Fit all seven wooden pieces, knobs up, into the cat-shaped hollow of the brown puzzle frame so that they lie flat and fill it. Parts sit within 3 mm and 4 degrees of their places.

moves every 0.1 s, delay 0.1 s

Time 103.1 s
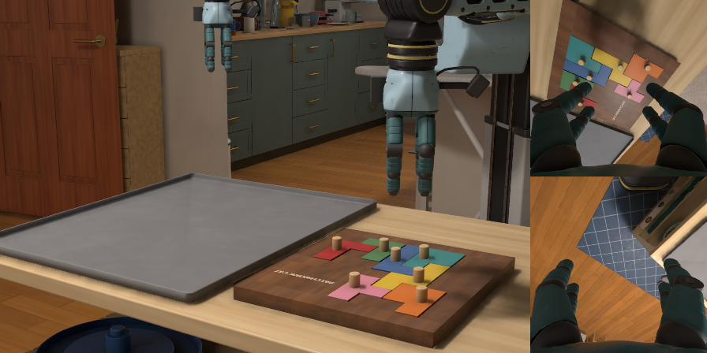C513 R474541699499600501511501401112t519434631i519566631m481566631r481434631e524497749 L545558493500600503486503401069t518543631i519458631m481458631r481543631e604504532

L497503497
hold
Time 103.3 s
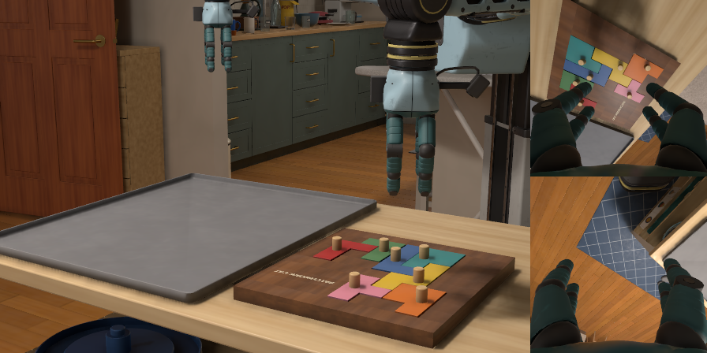C513 R474541699499600501511501401112t519434631i519566631m481566631r481434631e524497749 L545558493500600503486503401069t518543631i519458631m481458631r481543631e604504532

hold
L498502497
hold
hold
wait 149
done
